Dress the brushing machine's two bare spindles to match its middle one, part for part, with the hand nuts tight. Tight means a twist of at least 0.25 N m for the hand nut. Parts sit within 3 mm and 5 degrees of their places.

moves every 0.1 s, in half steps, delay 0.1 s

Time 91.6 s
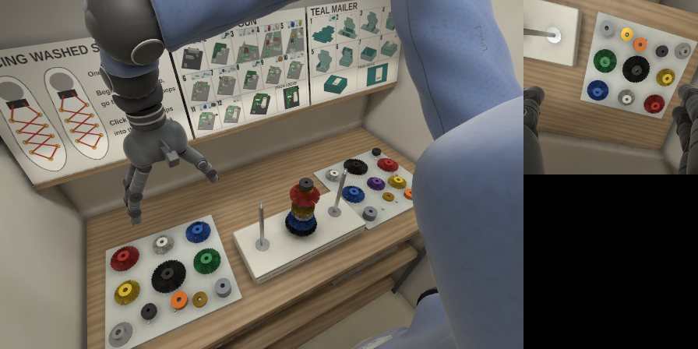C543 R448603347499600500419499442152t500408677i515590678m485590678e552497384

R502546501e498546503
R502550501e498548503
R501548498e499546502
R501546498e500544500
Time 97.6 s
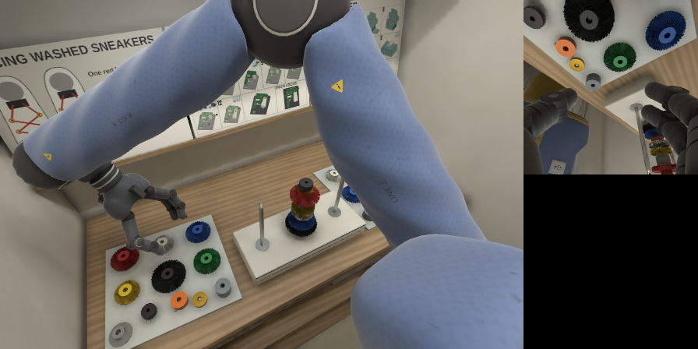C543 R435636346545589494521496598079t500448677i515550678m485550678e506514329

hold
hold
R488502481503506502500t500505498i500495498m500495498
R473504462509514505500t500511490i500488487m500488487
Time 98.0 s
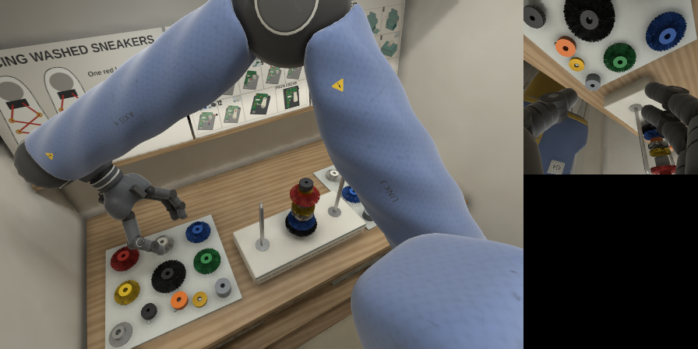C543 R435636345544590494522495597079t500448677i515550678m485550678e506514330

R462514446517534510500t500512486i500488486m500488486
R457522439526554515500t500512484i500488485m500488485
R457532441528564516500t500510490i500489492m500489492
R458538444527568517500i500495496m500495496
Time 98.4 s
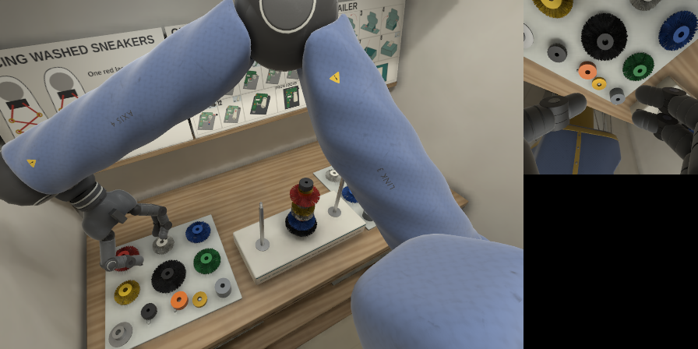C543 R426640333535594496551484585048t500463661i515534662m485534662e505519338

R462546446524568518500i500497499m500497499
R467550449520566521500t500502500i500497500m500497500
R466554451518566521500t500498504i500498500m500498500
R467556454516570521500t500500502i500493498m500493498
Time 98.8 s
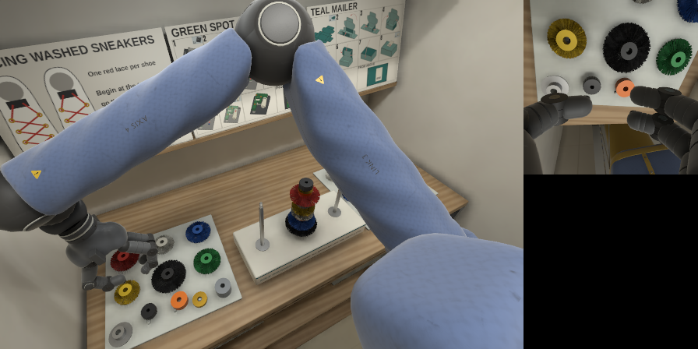C543 R417650322521598499587482546037t500469658i515529660m485529660e503531354

R468560452515572522500t500503499i500499500m500499500
R467562449512568523500
R463562444508564523500
R462556446504550518500
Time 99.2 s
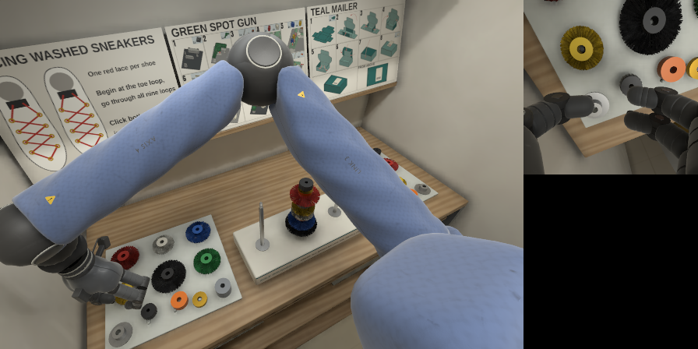C543 R409662311505600502600495495033t500471659i515527660m485527660e497544364

R468542455501526510500e462532486
R478524469
R492510486
hold
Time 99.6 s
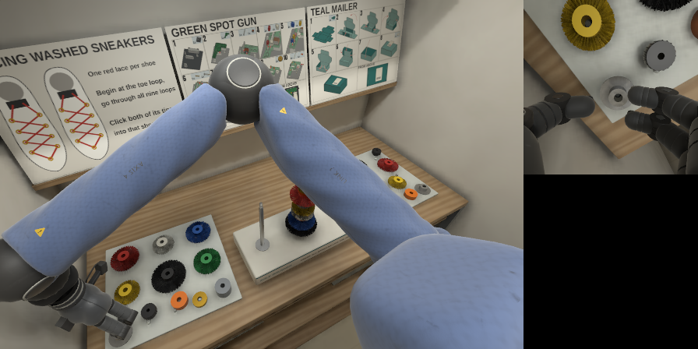C543 R402670302500600503597501477033t500471658i515527660m485527660e489552362

hold
hold
R509510492498500499500
R515520486496500500500
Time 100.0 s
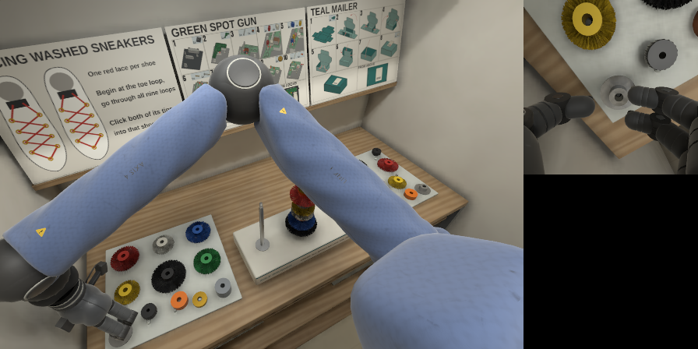C543 R403670302500600502597501477033t500471658i515527660m485527660e489552362

R513528489
R510530494
R506530497
R503528499
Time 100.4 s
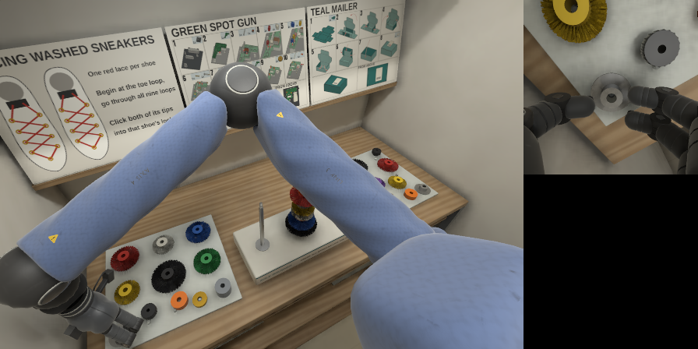C543 R405676300500600500597500477033t500471658i515527660m485527660e488556364

R502522501
R502516501
R503508499
R503504499
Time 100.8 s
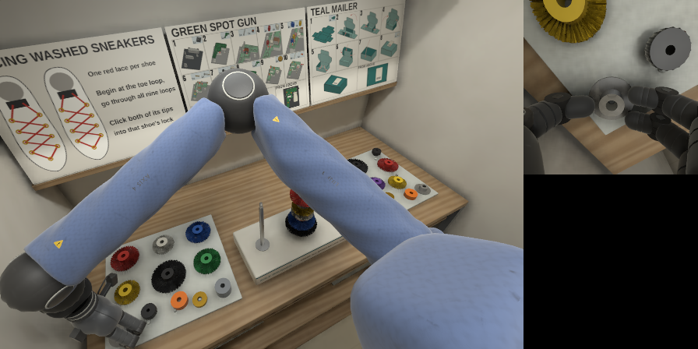C543 R405681300500600500597500477033t500471658i515527660m485527660e486559365

hold
R502500501
Rt500503500i500496500m500496500
Rt500504500i500495500m500495500
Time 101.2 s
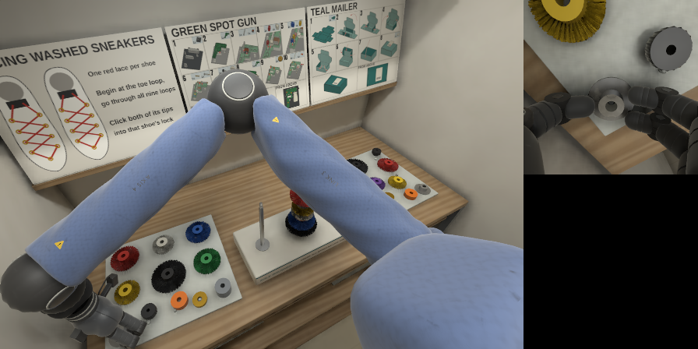C543 R405681300500600500597500477033t500472658i515527660m485527660e486559365

hold
Rt500503500i500495500m500495500
Rt500503500i500495500m500495500
Ri500495500m500495500
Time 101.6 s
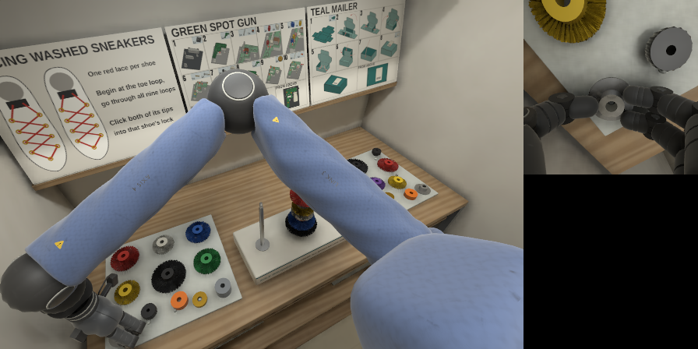C543 R405681300500600500597500477023t500476658i515521660m485521660e486559365

Rt500499500i500495500m500495500
Rt500498500i500501500m500495500
Rt500501500i500499500m500499500
Rt500504499i500498499m500499499
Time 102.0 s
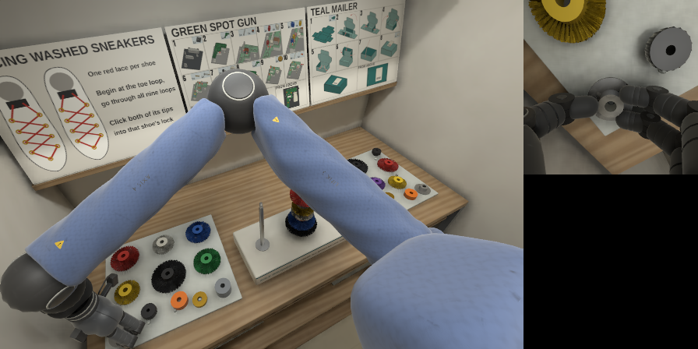C543 R405681300500600500597500477020t500475659i515519660m485516660e486559365

Rt500506497i500496498
Rt500503498i500498499m500500499
Rt500503499i500498499m500499499
Rt500503499m500498499
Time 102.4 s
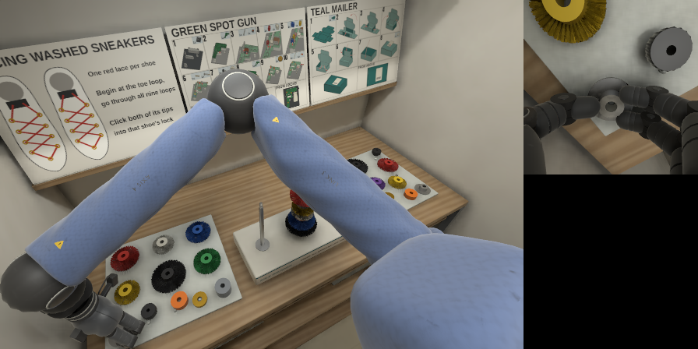C543 R405681300500600500597500477018t500477658i515518660m485517660e486559365

Ri500497499
Rt500505499i500496499m500496499
hold
R503496499
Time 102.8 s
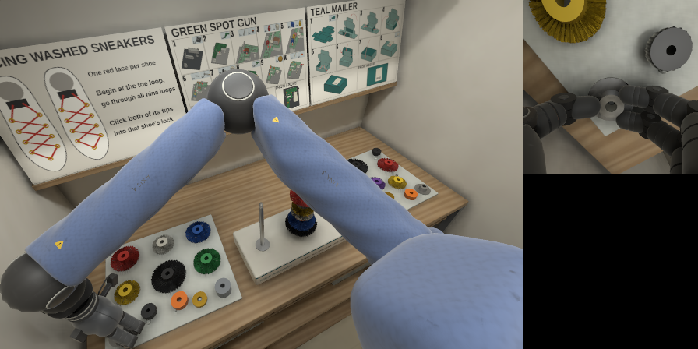C543 R405681300500600500597500477018t500477659i515518660m485517660e486559365

R504482500t500504498
R510464503
R522442510500498500500
R534426517498496499500e547450510
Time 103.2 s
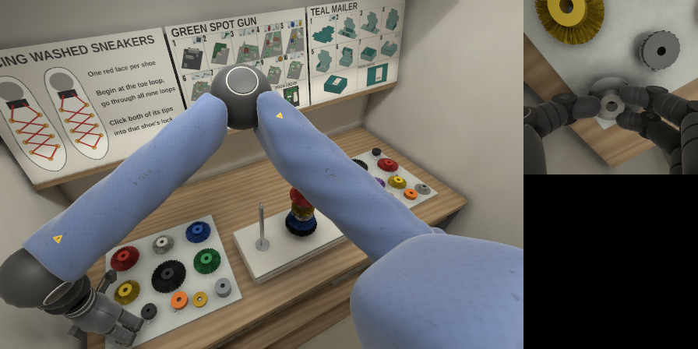C543 R406676301500600500597500477017t500478659i515518661m485517660e488557365

R547420527498492499500t500505498i500495498m500495498
R558422531500484500500i500494497m500495497
R568426534500476500500t500506497
R572430539499472497500
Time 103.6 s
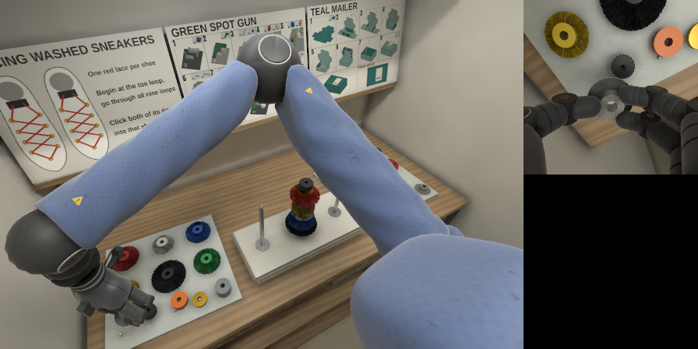C543 R417659307499600500599501486017t500478658i515517660m485517660e501546369

R574436540499470497500m500495497
R576440541499468497500t500505498e590452523
R580442541499468497500e593454523
R582444542499470497500e597460523
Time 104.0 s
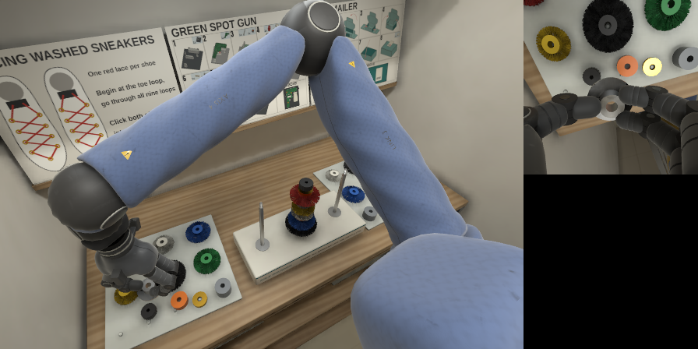C543 R432645315499600500600501509016t500478658i515517660m485517660e520536376

R583448544498470499500e598466521
R585450545501468498500
R585452545501468498500
R584454543499470497500
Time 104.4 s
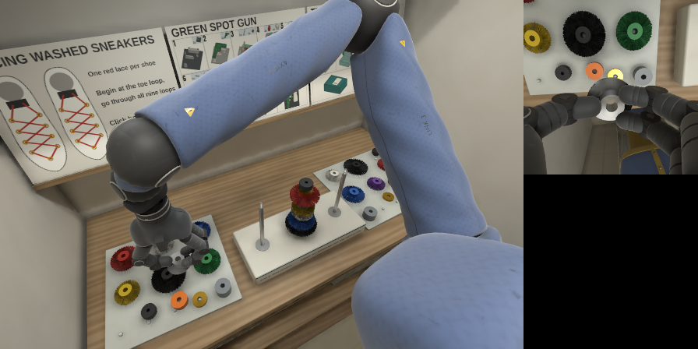C543 R450634325499600500595501532016t500478658i515517660m485517660e542528381

R585456545499470497500
R586458546499468497500e606480507
R586460546499468497500e608482504
R587460545501470498500e607488501
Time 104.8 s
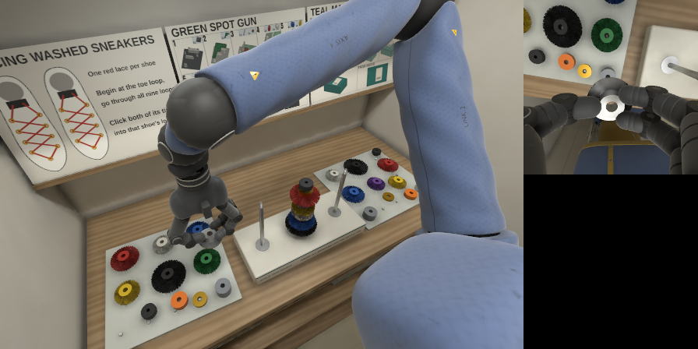C543 R468624335499600500585501553016t500478658i515517660m485517660e565524385

R587464545501470498500e606494500
R586466546499472497500e605496497
R585470545499478497500e599500496
R580476541501486498500e592502492
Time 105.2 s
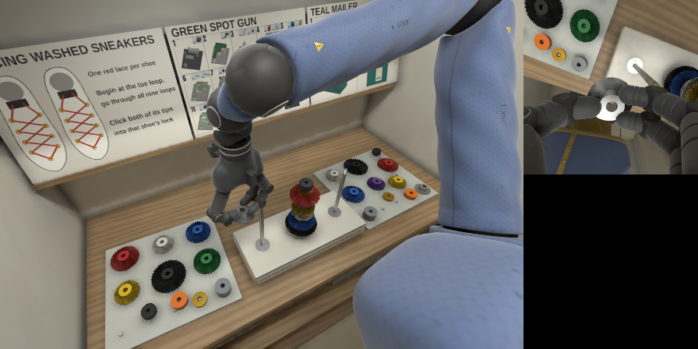C543 R486617346499600500572501570016t500478658i515517660m485517660e589523386

R565486535501494498500e575494481
R546492524e558482471
R524496511e530484476
Re507492488
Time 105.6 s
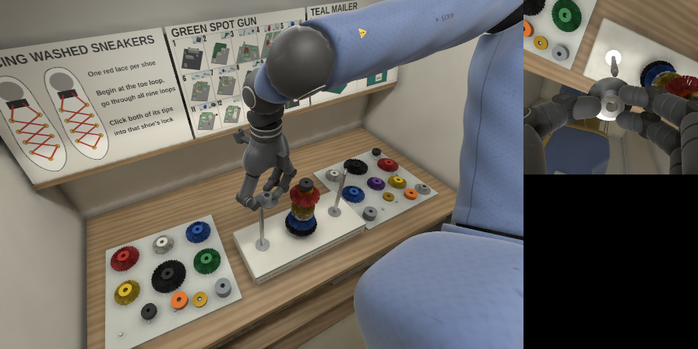C543 R499614353499600500569501573016t500478658i515517660m485517660e607522383

hold
hold
hold
hold
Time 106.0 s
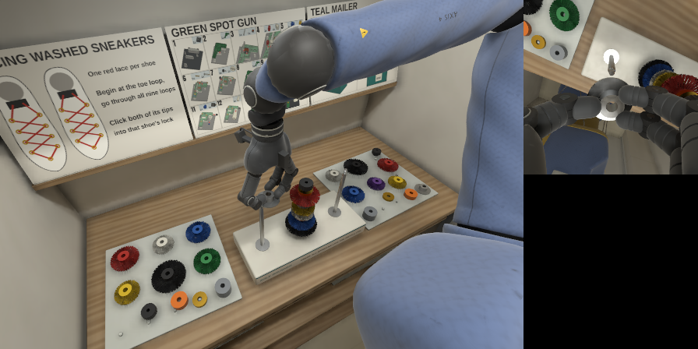C543 R499614353500600500569500573016t500478658i515517660m485517660e608521382

R498502499
hold
hold
R499500497m500494496
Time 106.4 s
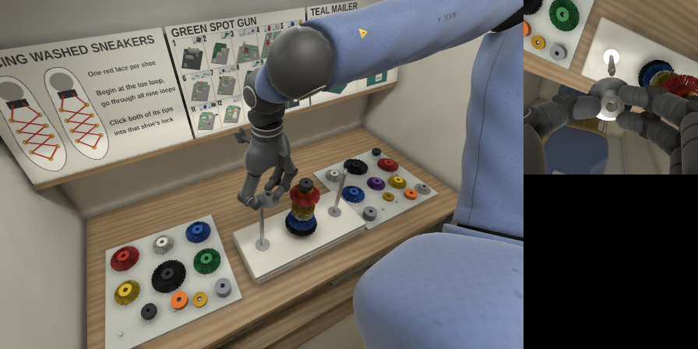C543 R499614353500600500569500573016t500478658i515517660m485517660e607521382

hold
hold
R490506506504498493500e475472475
R480514514509498489500e452450455
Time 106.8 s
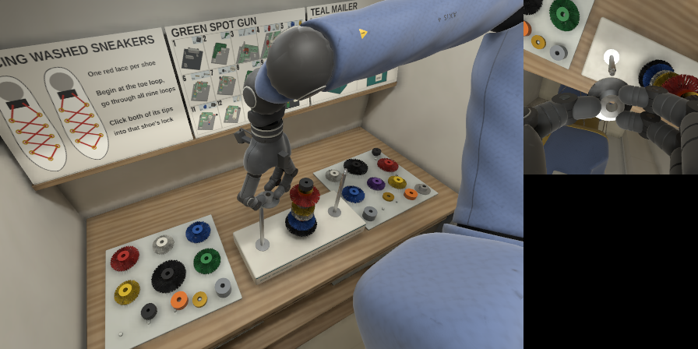C543 R499614353500600500569500573016t500478658i515517660m485517660e607521382

R476518514508500491500e455464470
R483522513e472492496
R491524511
R494522506
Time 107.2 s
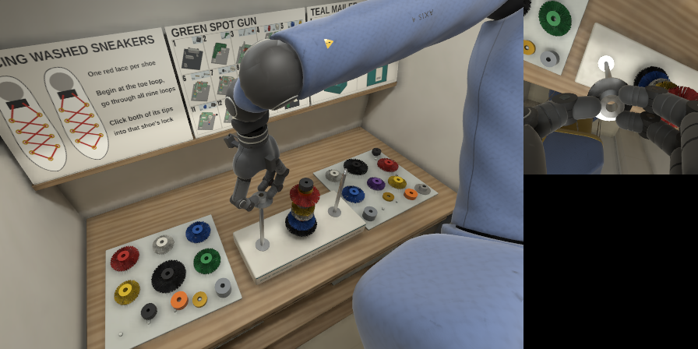C543 R495618356506600504568493573016t500478658i515517660m485517660e599515376

R497514501
R498510499
R501510498
R501516498
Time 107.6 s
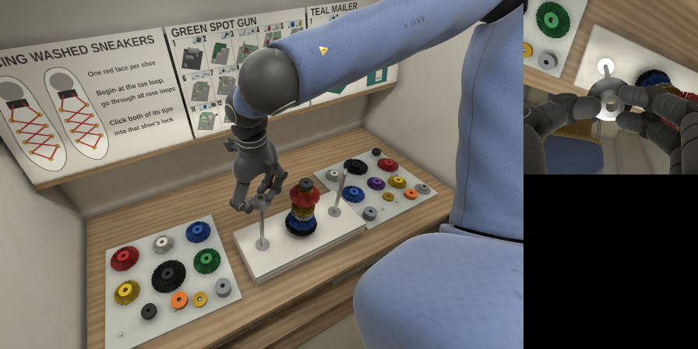C543 R494621357506600504568493573016t500478658i515517660m485517660e597516378

R500526500
R498534499
R498540499494500485500e452502507
R499546497489500471500e412480485
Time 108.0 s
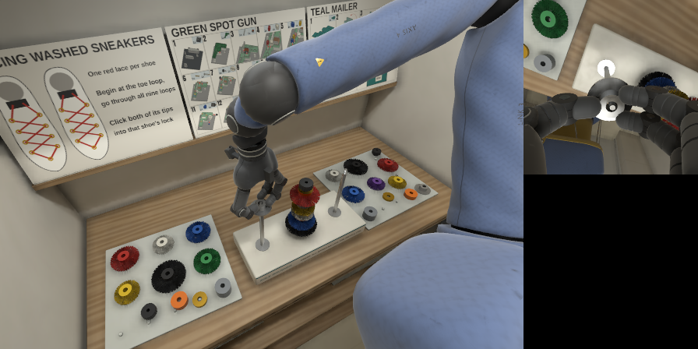C543 R495627357507600504568493573016t500478658i515517660m485517660e596519381

R497552498486500464500e392472471
R497554498486500464500t500504499e383486480
R497556498486500464500e376506492
R498558499486500467500e380508485
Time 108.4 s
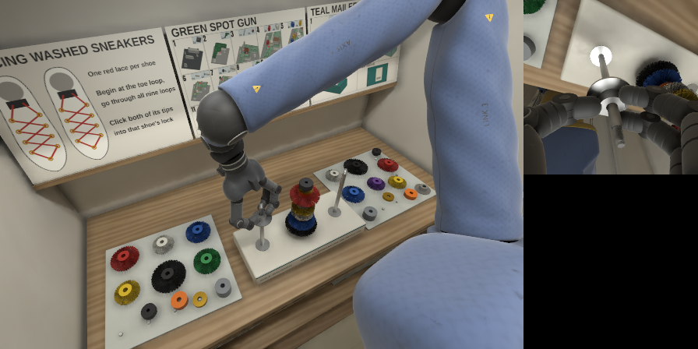C543 R495638357532594494565483574016t500479658i515518660m485516659e574515377

R499560497491500479500e414512493
R499562497e454524516
R503574499
R503584499
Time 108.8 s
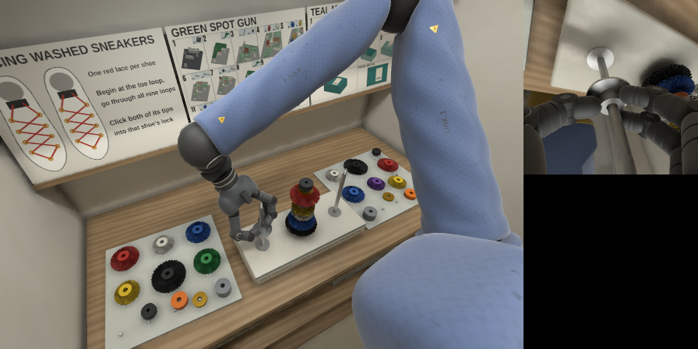C543 R495652357544589489562478575016t500479658i515518660m485516660e556519377

R501574498
R501556498
R501536498
R501522498
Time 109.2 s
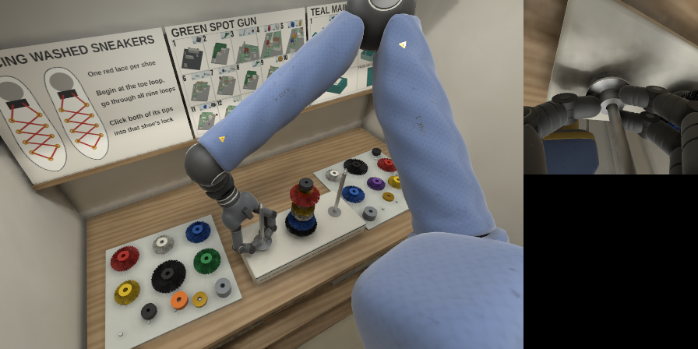C543 R495666357544589489562478575016t500478659i515518660m485516660e550528385

hold
hold
R501500498
hold
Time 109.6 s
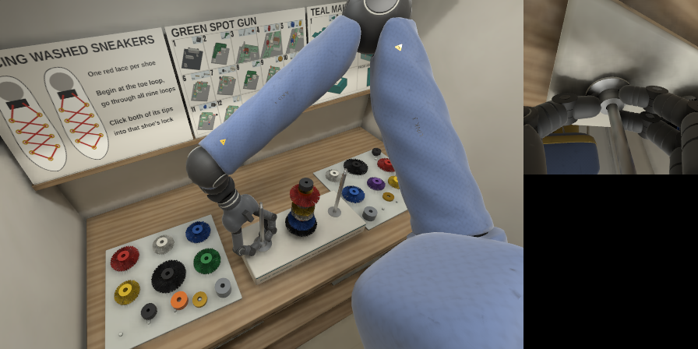C543 R495668357544589489563479575016t500478659i515518660m485516660e550530387

hold
hold
R502500497
hold
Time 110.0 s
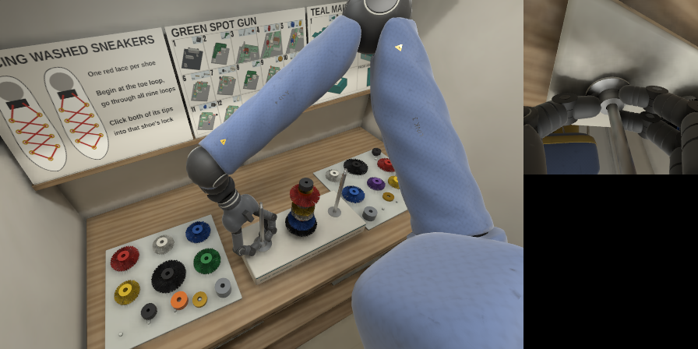C543 R495668357544589489563479575016t500478659i515518660m485516660e550530387

hold
Rt500502499i500497498m500497498
R502498497t500501500i500499500m500501500
Rt500498500i500502500m500502500
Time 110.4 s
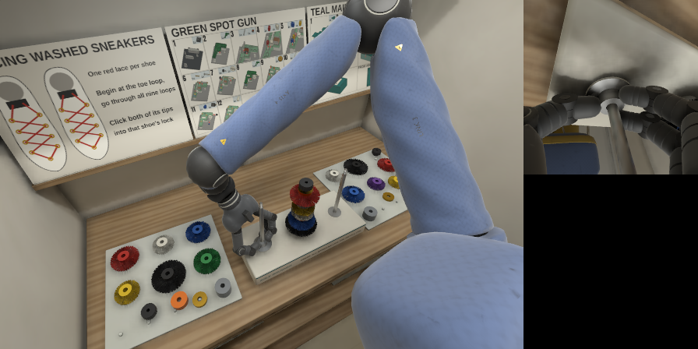C543 R495668357544589489563479575016t500478659i515518660m485516660e550530387

Rt500497500i500503500m500503500
Rt500495500i500504500m500504500
Rt500492500i500508500m500509500
Ri500509500m500510500
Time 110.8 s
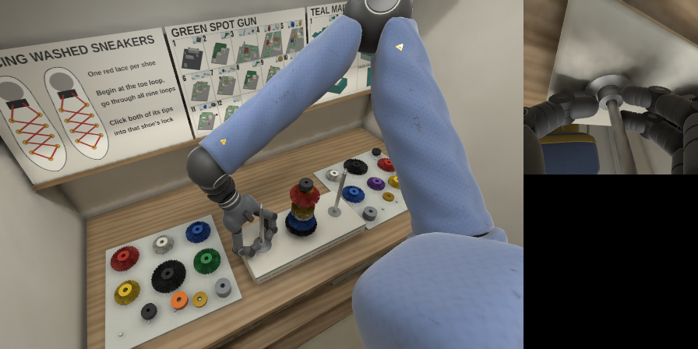C543 R495668356544589489563479575023t500475659i515521660m485519660e550530387

Rt500496500
hold
hold
R486488508e490488485
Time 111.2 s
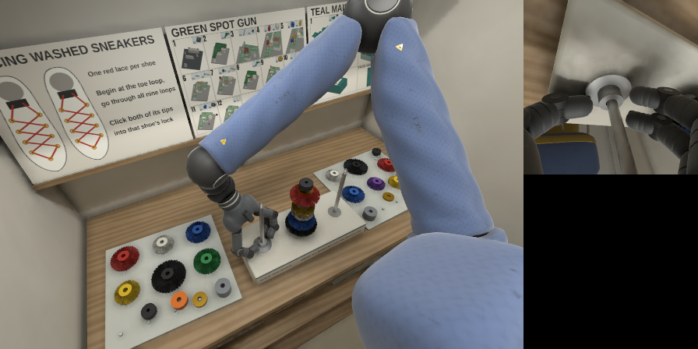C543 R495668357544589489563479575037t500469659i515529660m485528660e550530387

R466478515
R440478512
R419486505501500503500
R405494493505500512500
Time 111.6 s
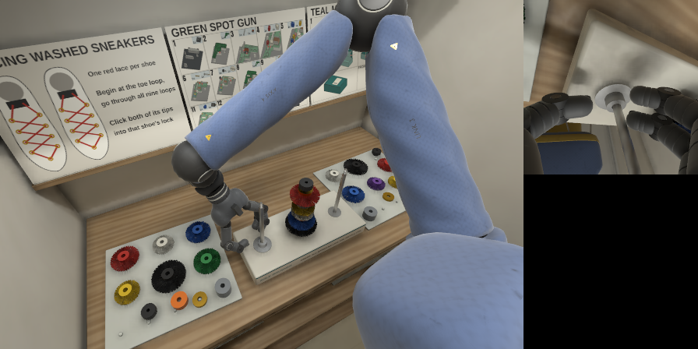C543 R485664359544589489563479575037t500469659i515529660m485529660e545528383

R403500480507500520500
R407504470507500525500e481510501
R408506464508500527500e485510503
R408510460508500530500e484514505
